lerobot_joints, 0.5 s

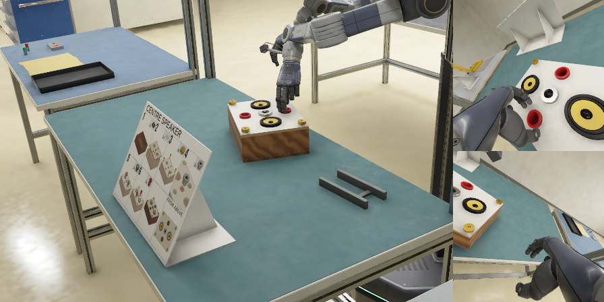R joints 66 55 -87 115 34 -77 40, 474 -214 1002, 0 0 -100, 100 4 0, 61, tips 15 9 124, 24 85 125, 6 84 126, -10 40 66, -21 39 59. L joints 7 78 -103 74 60 -105 145, 501 93 946, 0 0 -100, -26 -96 0, 51, tips 15 -15 124, 24 -82 126, 6 -81 125, -10 -40 66, -21 -39 59. Torso joints 671. Base. Camera 577 1866 1630, 7 -90 -43, -100 -4 -8
{"right_j1.pos": 66.2, "right_j2.pos": 54.9, "right_j3.pos": -87.5, "right_j4.pos": 114.8, "right_j5.pos": 34.3, "right_j6.pos": -77.0, "right_j7.pos": 40.1, "right_grip.pos": 63, "right_thumb_x.pos": 14.6, "right_thumb_y.pos": 9.0, "right_thumb_z.pos": 124.3, "right_index_x.pos": 23.9, "right_index_y.pos": 84.6, "right_index_z.pos": 125.4, "right_middle_x.pos": 6.4, "right_middle_y.pos": 84.5, "right_middle_z.pos": 125.5, "right_ring_x.pos": -9.7, "right_ring_y.pos": 40.5, "right_ring_z.pos": 65.8, "right_little_x.pos": -21.1, "right_little_y.pos": 39.3, "right_little_z.pos": 59.4, "left_j1.pos": 7.0, "left_j2.pos": 77.8, "left_j3.pos": -103.2, "left_j4.pos": 74.1, "left_j5.pos": 59.8, "left_j6.pos": -104.8, "left_j7.pos": 144.6, "left_grip.pos": 53, "left_thumb_x.pos": 15.4, "left_thumb_y.pos": -15.4, "left_thumb_z.pos": 124.4, "left_index_x.pos": 24.1, "left_index_y.pos": -81.9, "left_index_z.pos": 125.5, "left_middle_x.pos": 6.4, "left_middle_y.pos": -81.4, "left_middle_z.pos": 125.3, "left_ring_x.pos": -10.0, "left_ring_y.pos": -40.1, "left_ring_z.pos": 65.7, "left_little_x.pos": -21.0, "left_little_y.pos": -39.5, "left_little_z.pos": 59.3, "t1.pos": 670.7, "forward.pos": 0.0, "left.pos": 0.0, "turn_left.pos": 0.0}

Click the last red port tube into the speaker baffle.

{"right_j1.pos": 66.3, "right_j2.pos": 54.8, "right_j3.pos": -87.6, "right_j4.pos": 114.8, "right_j5.pos": 34.2, "right_j6.pos": -76.9, "right_j7.pos": 40.1, "right_grip.pos": 63, "right_thumb_x.pos": 14.8, "right_thumb_y.pos": 8.6, "right_thumb_z.pos": 124.5, "right_index_x.pos": 23.8, "right_index_y.pos": 85.2, "right_index_z.pos": 125.4, "right_middle_x.pos": 6.4, "right_middle_y.pos": 84.5, "right_middle_z.pos": 125.5, "right_ring_x.pos": -9.7, "right_ring_y.pos": 40.5, "right_ring_z.pos": 65.9, "right_little_x.pos": -20.6, "right_little_y.pos": 39.4, "right_little_z.pos": 59.5, "left_j1.pos": 6.9, "left_j2.pos": 76.8, "left_j3.pos": -103.6, "left_j4.pos": 73.4, "left_j5.pos": 59.1, "left_j6.pos": -103.9, "left_j7.pos": 144.6, "left_grip.pos": 46, "left_thumb_x.pos": 15.4, "left_thumb_y.pos": -17.6, "left_thumb_z.pos": 124.4, "left_index_x.pos": 24.2, "left_index_y.pos": -76.3, "left_index_z.pos": 125.5, "left_middle_x.pos": 6.8, "left_middle_y.pos": -76.2, "left_middle_z.pos": 125.3, "left_ring_x.pos": -10.0, "left_ring_y.pos": -40.1, "left_ring_z.pos": 65.2, "left_little_x.pos": -20.7, "left_little_y.pos": -39.4, "left_little_z.pos": 59.8, "t1.pos": 671.1, "forward.pos": -0.2, "left.pos": 0.0, "turn_left.pos": 0.0}
